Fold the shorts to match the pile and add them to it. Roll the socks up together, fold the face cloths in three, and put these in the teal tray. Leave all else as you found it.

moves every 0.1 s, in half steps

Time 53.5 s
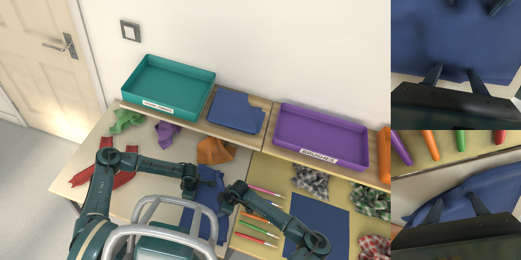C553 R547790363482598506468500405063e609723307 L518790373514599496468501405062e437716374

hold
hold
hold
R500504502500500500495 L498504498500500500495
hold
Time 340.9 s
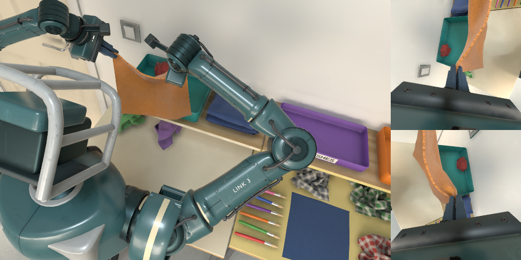C553 R497637405494579561527443577004e557615329 L449637422543579544473557423003e357624400

hold
hold
hold
hold
hold
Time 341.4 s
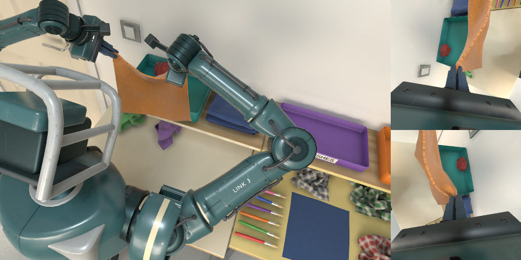C553 R497637405494579561527443577004e557615329 L449637422543579544473557423003e357624400

hold
hold
hold
hold
hold
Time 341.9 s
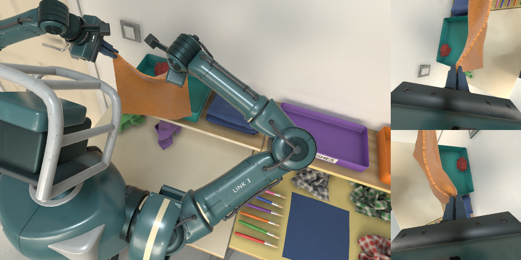C553 R497637405494579561527443577004e557615329 L449637422543579544473557423003e357624400

hold
hold
hold
hold
hold
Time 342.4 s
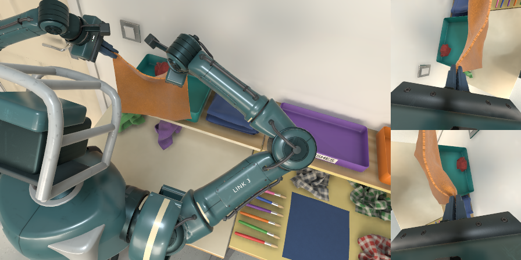C553 R497637405494579561527443577004e557615329 L449637422543579544473557423003e357624400

hold
hold
hold
hold
hold
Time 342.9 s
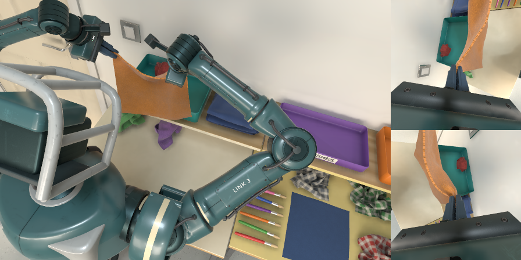C553 R497637405494579561527443577004e557615329 L449637422543579544473557423003e357624400

hold
hold
hold
hold
hold
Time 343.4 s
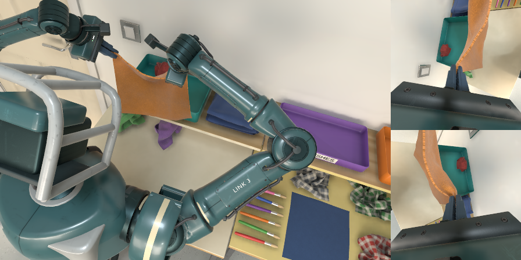C553 R497637405494579561527443577004e557615329 L449637422543579544473557423003e357624400

hold
hold
hold
R505494509504498499500 L501494510502500499500
R510488518505498496500 L502486520506500498500
R516484529507500496500 L506480530508500497500
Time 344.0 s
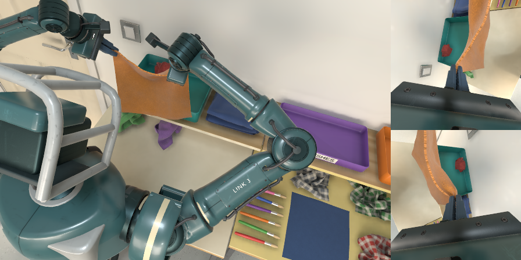C553 R498635407494578562526441576004e557615329 L449636424543578545474559423003e357624400

R519482538509500497500 L506478538509500497500
R519484546509500497500 L509478547509500497500e509494501
R521486552509500497500 L514482554509500497500
R522490554508500497500 L516486556508500497500
R522494554506500498500e489500518 L516490556506500498500
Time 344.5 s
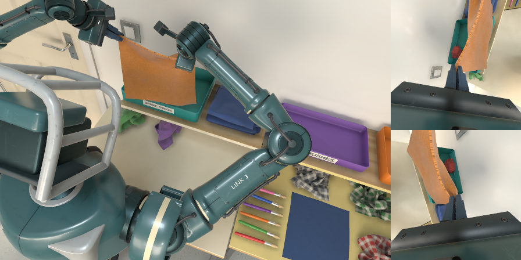C553 R503632419496573568525435572004e556616333 L452631436545574550475565428003e360624401

R520498554504500499500e487500519 L516494556506500498500
R518498555506500498500e488502521 L516498556
R518500555 L519500557504500499500
R521500556504500499500 L519498557506500498500
R518502555504500499500 L520500554
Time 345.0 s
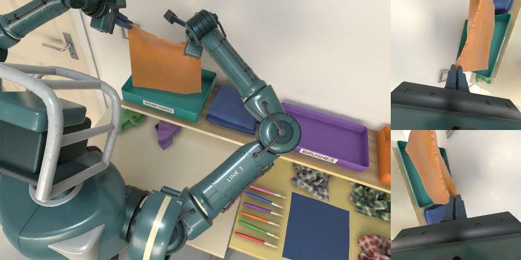C553 R509632434496572570524433570004e552617339 L457630451546572553475567430003e367624404

R518504555506500498500 L518502555503498497500
R518510553 L518508553505498496500
R517516551504500499500 L516514554
R516524547500500500500 L514522550500500500500e528506510
R514532544496500501500 L515528546496500501500e530504507
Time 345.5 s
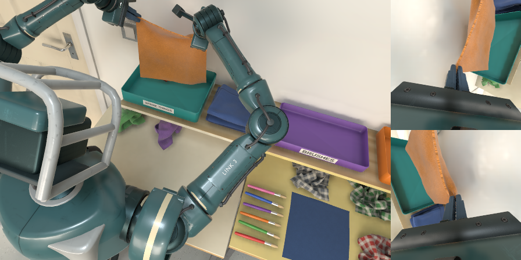C553 R513635448497570571523432569004e548621346 L461633465546570554477569431003e375627407

R514536535494500502500 L514532537494500502500
R511536528494500502500e487510519 L512534530494500502500
R507528521496500501500 L507530521496500501500
R505522515 L503522516496500501500
R503514508498500501500 L501512508
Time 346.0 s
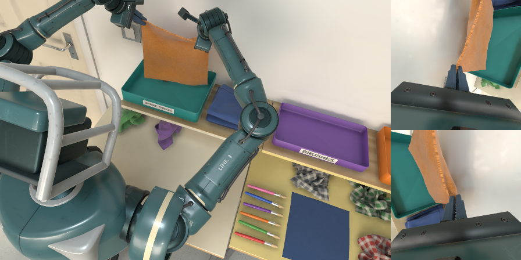C553 R516644455496573568525435572004e545624351 L464641473545574551475565428003e380629408

hold
hold
hold
hold
hold
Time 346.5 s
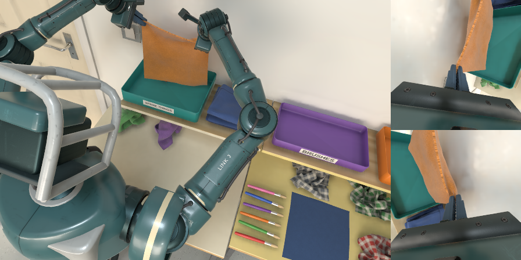C553 R516644455495574567525436572004e545624352 L464642473545574550475564427003e381629408

L500498500
hold
hold
hold
hold
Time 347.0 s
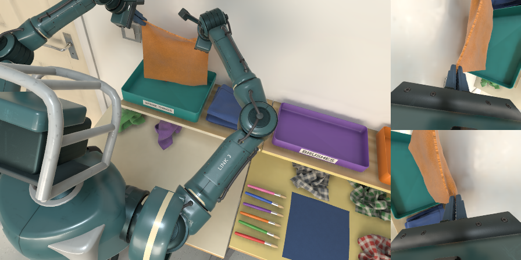C553 R516644455495574567525436572004e545624352 L464641473545574550475564427003e381629408

hold
hold
R501506504 L501506504502500499500
R503512508502500499500 L503512509
R502520512503500497500 L504518513504500499500
R504526511 L504520513
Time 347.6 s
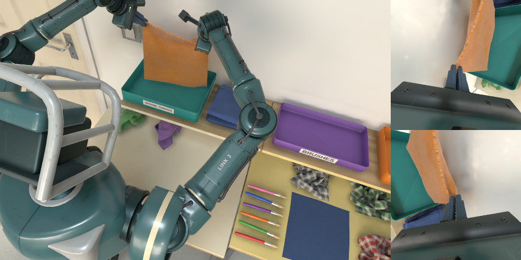C553 R517646457496573568524435572004e545626352 L465644475545573551475565428003e381631409

R502532506502500499500 L500522500500500500500
R499530498 L494520483496500501500
R494522483496500501500 L490514470492500503500
R489514468492500503500 L486510465491500503500
R487508462491500503500 L487506462491500503500
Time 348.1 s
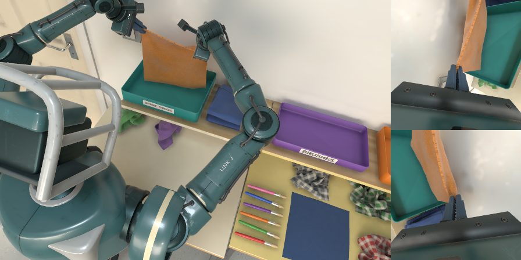C553 R516653454496574567525436573004e548628351 L463648470544576548475562426003e377632409

R487506460489500504500 L488506464491500503500
R487506460489500504500e510490486 L488506464491500503500
R487508462489498504500e510492486 L487508462491500503500
R487510462489498504500e510494486 L487510462491500503500
R487512462491500503500 L488512464489500504500
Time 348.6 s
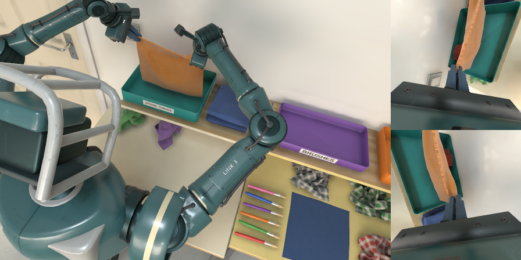C553 R512655444493580559527444579004e551627347 L460650460542580542473555421003e373632408

R487514462489500504500 L489514466489502504500
R490518463489500504500 L489518466489502504500e486498496
R489522466489500504500 L490522470489500504500
R490526470489500504500 L491524473489500504500
R492530475489500504500 L492530477489500504500
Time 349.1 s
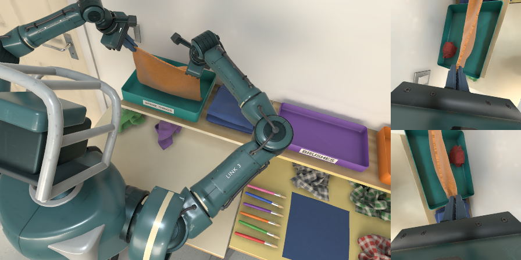C553 R509660434490585552529452583004e554628344 L457655452539585534471546416003e369633407

R493534479489500504500 L494534481491500503500
R494536481489500504500 L494536483491500503500
R494536483489500504500 L494536483489500504500
R495536485489500504500 L495532485489500504500
R496532487491500503500 L496528487491500503500
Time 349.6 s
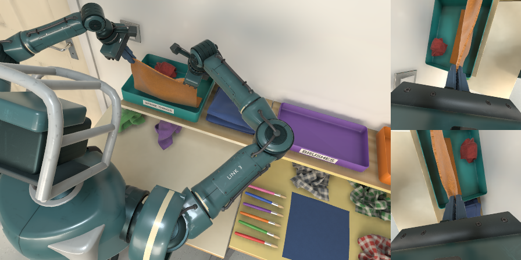C553 R507669429487589543530462587004e555631344 L455664447537589526470538412003e368637408

R496524489492500503500 L497524491492500503500
R497518491494500502500e500498500 L497518492
hold
L499502498498500501500
R500500500
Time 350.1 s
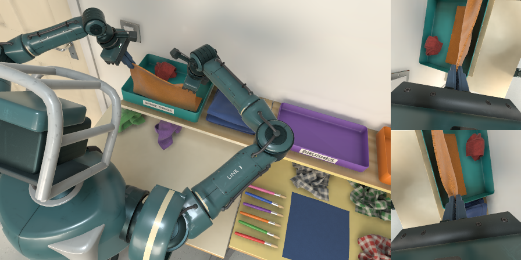C553 R507673427486591540531466589004e555632344 L455668445536591523470534411003e367638408

L500500500
hold
R500502500 L500500500
R502504506 L502504506
R504508513 L504508513
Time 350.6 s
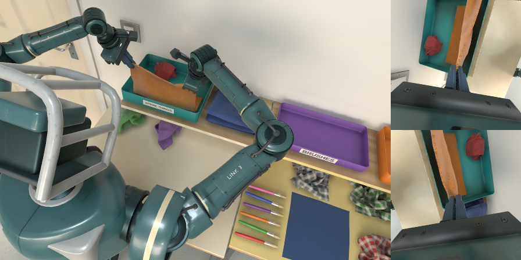C553 R507673428486591540531466589004e555632344 L455668446535591523470534411003e367638408

R506512519 L507512521
R508516523 L508516525
R509518527 L509518527502500499500
R509520528502500499500 L509520528
R509520528 L509520528502500499500
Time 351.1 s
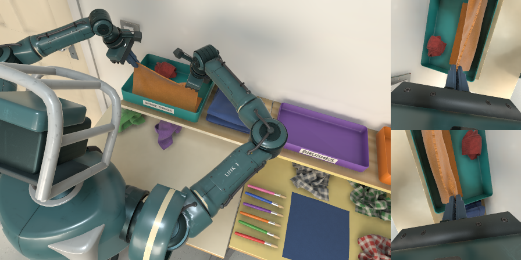C553 R509678435486590541531465588004e553635348 L457673453536591523470535411003e371641409

R509520528502500499500 L509522528502500499500e511504503
R509522528501500497500 L509520528504500499500
R509520528503500497500 L509520528
R509520527504500499500 L509522528502500499500
R509522527 L509522528504500499500
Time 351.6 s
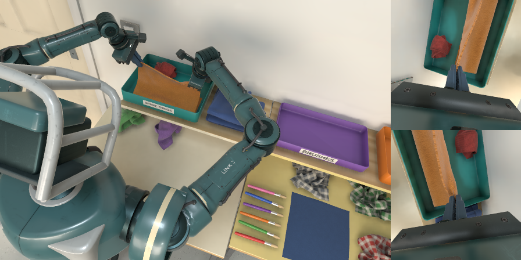C553 R512684442487590542530463588004e551638351 L460679460536590525470537412003e375643410

R509522528502500499500 L509522528
R509520528504500499500 L509522528502498499500
R509520527 L509520528502500499500
R509520527502500499500e487510513 L509522527504500499500
R509524527502500499500e485506513 L509522527
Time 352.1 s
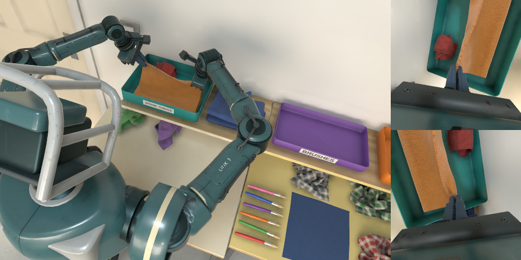C553 R514689450488589544530461587004e548642355 L462685468537589528470540413003e379646412

R508524525504500499500 L508524525502500499500
R509524520 L506526519502500499500
R505522515 L504524513
R503520509 L503520509
R502514506 L502516506
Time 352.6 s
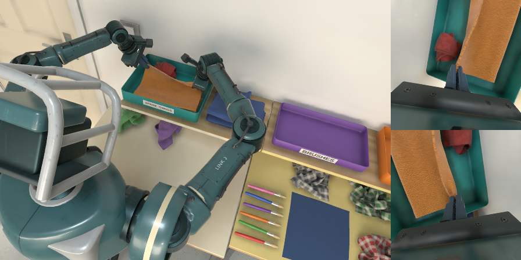C553 R516695454488588546530459586004e545645358 L464691472537588529470541414003e383649412

hold
R500502500
hold
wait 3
R499504496 L499504496
R497508492 L497510491
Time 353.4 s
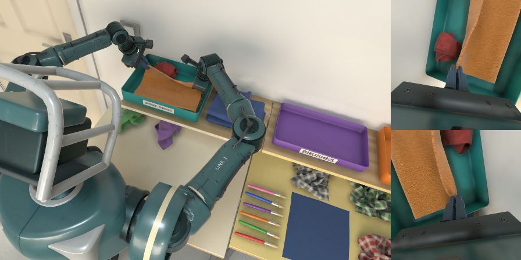C553 R516696454488588546530459586004e545645358 L464692472537588529470541414003e383650412

R496510489 L495516485
R495512485 L494518483
R494514481 L491520480
R492514477498500501500 L491522473498500501500e478504497
R492512475 L491520472e478500497
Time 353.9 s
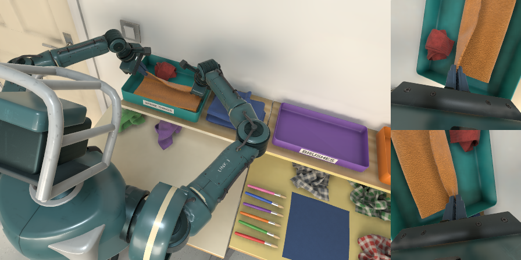C553 R514699450488588546530459586004e548646355 L462697467537588529470541414003e377652412

R492512475498500501500 L491516472498500501500
R492512477 L490516470
R492510477498500501500 L490518470498500501500
R492510475 L491518472496500501500
R492510475496498501500 L491516472
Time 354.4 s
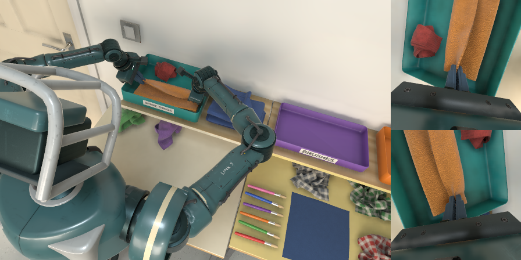C553 R512702443488589545530460587004e552646352 L459701459537589527470539413003e372653410

R492510477 L491516473
R492510482 L490516476498500501500
R495508485498500501500 L494514481496500501500
R496506489 L496510487
R498504494 L497504492
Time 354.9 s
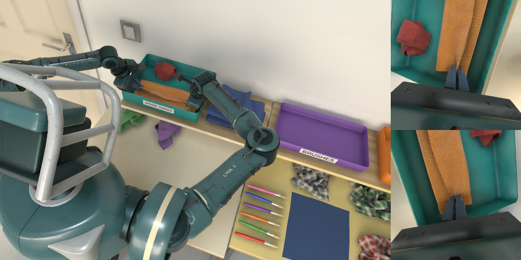C553 R510704439487589543530462588004e554647350 L457705453536590526470537412003e368654410

hold
L500500500
hold
hold
hold
R499500498498500501510 L499500498498500501510
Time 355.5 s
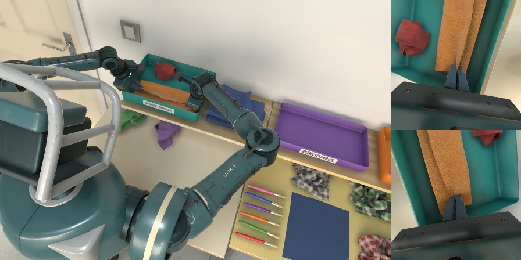C553 R510705438487589543530462588004e554647350 L457705453536590526470537412004e368654409

R499500496496500501512 L499500498496500501513
R499500496492500503500 L499500498494500502500
R498500494491500503504 L499500496492500503503
R497500491489500504500 L497498492489500504500
R496498487487500504500e495490504 L497496491487500504500
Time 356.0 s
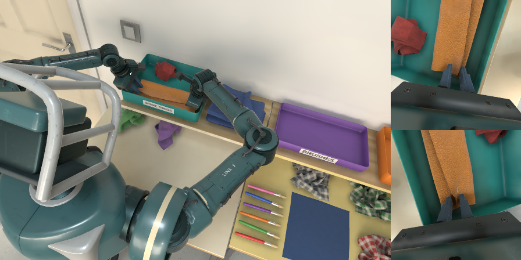C553 R509705436484592536531470590019e553647351 L457705451534592519469530410019e369654410

R496496487487500504500 L497494491487500504500
R496492487489500504500 L499492490487500504500
R496486487491500503500 L499486492491500503500
R496476489494500502503 L498476494494500502503
R497460491500500500500 L497462497500500500500
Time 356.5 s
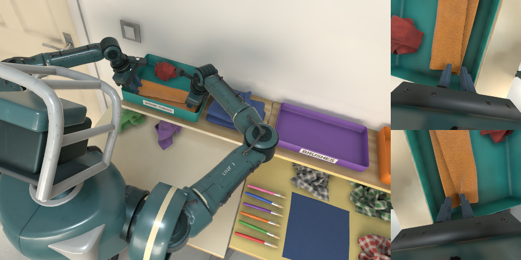C553 R508701433482594528531479592022e552645351 L456700449531594511469521407022e371652410

R497448492504500499504 L499448498504500499504e497472499
R497442492508500497500 L499442498509500497500e491468497
R497442491511500496507 L499442498511500496507
R497440491515500495500 L498442494513500496500
R497446492515500495500 L497446492515500495500
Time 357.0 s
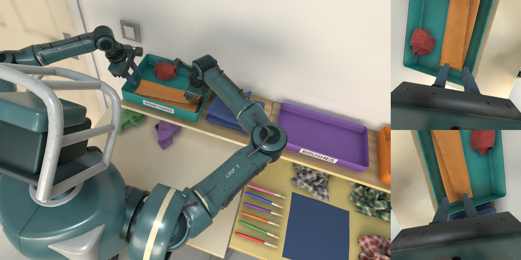C553 R508685431485592537531468590033e555638347 L456685449534592520470531410033e369646409

R499466496 L497466497
R499488498 L499488498
R500500500500500500500 L501500502
hold
R500500500
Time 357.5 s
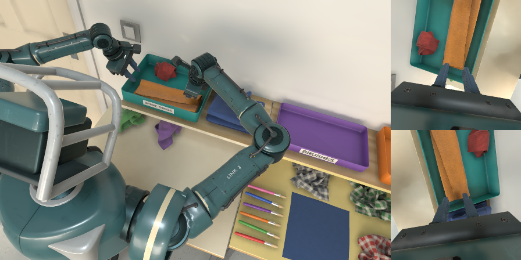C553 R508682430486591540530466589033e555637346 L456682448535591523470534411033e367644409

R501500502500500500497 L499500496
R501504504497500499500e495492504 L488504489500496500500
R503510508497502499494 L475506477500488500503
R504514511495502497500 L462508462499482498500
R504518513493502498494 L452510451497478497500
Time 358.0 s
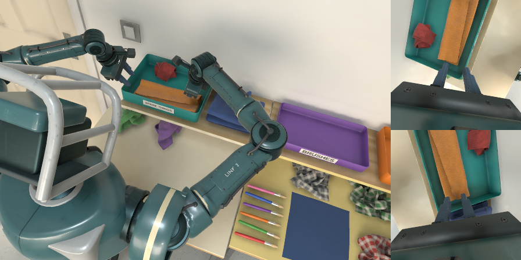C553 R508685432487592537531468590021e554636347 L450683442534590526479534408036e361644407

R508520516493502498500 L444512445497474497500
R508522518492500496494 L438514440497472497500
R509524520492500496500 L437514437497472497500e438498464
R507524521492502496496 L435518437495470497503
R508524518492502496500 L441530448494470496500
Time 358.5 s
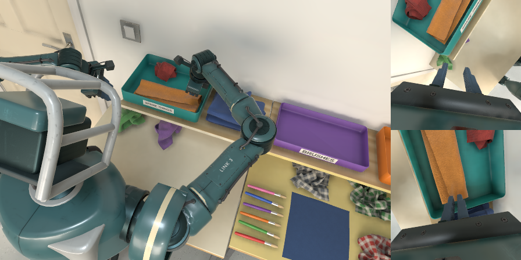C553 R510690438490595531531474591009e549638353 L433687426530590532505532405039e344645398

R508524516492502496492 L446544463491468492500
R508528516492502496500 L454558482487468487500
R507528515492502496500 L462568494487470485503
R504528513492502496500 L464572499487470485500
R504530511495502497500 L464572499487468485500
